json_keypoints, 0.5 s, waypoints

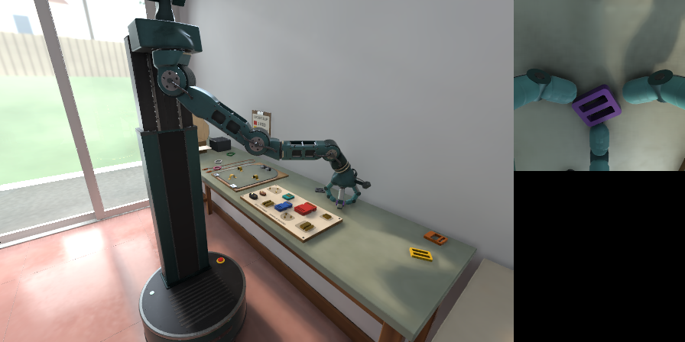R 460 476 -2, 1 0 -100, -48 -88 -1, 44, tips 0 -30 136, 26 15 136, -26 15 136. Base. Camera 925 -283 463, -75 55 -36, 59 81 0
{"arm": {"points": [458.7, 475.3, 117.7, 475.2, 503.8, -2.1, 444.5, 447.4, -2.5], "thumb": [0.0, -30.3, 136.4], "index": [26.4, 15.3, 136.0], "middle": [-26.4, 15.2, 135.8]}, "base": [0.0, 0.0, 0.000]}

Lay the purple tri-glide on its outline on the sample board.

{"arm": {"points": [459.4, 475.0, 116.3, 469.6, 493.7, -3.6, 449.6, 456.9, -3.7], "thumb": [0.0, -21.4, 136.2], "index": [18.1, 10.3, 135.8], "middle": [-18.5, 10.3, 135.8]}, "base": [0.4, 0.0, -0.001]}
